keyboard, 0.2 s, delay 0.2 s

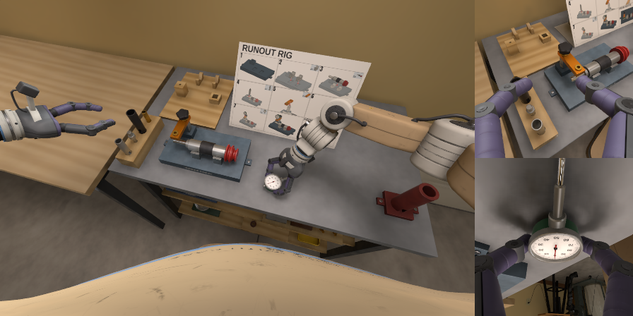R 117 617 271, -38 91 -17, 34 -3 -94, 46, tips 0 -30 145, 0 33 146. L -344 382 352, 61 50 62, 72 0 -70, 50, tips 0 33 146, 0 -33 147. Base. Head -1 59. Camera 1462, 0 86 51, 100 0 0

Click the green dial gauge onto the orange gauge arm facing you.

R> f2 x15 L> x1
